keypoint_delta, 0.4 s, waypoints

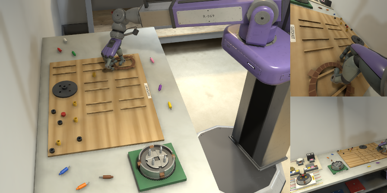R -127 973 1276, 17 98 -14, -62 0 -78, 18, tips 17 22 105, 17 74 105, 7 36 87, -9 31 78, -18 32 70. Base. Camera 1847, 0 67 74, 100 0 0

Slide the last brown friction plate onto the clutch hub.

R500502500497500496503500504t500500501i500500500m500500500r500500500l501499499 B500500500
